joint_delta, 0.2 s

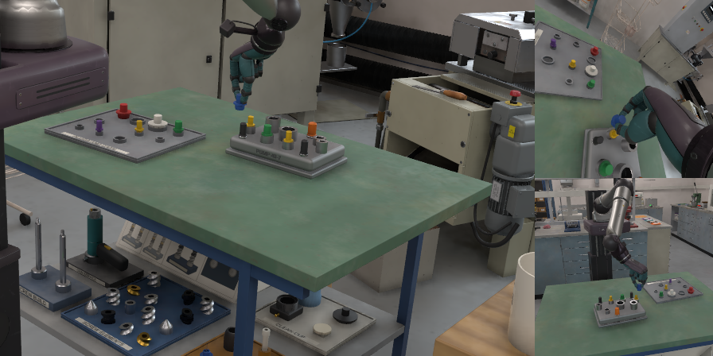R joints -5 72 -32 66 -94 -62 64, 679 -12 122, 2 3 -100, 54 84 4, 5, tips 15 32 124, 16 59 125, 7 45 63, -10 43 56, -22 42 51. Torso joints 877. Base. Camera -863 -917 621, 82 44 -36, 49 -87 7

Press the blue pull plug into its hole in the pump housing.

R557555481353482475592495t502514495i502486495m500500500r500500500l500500500 B500500500
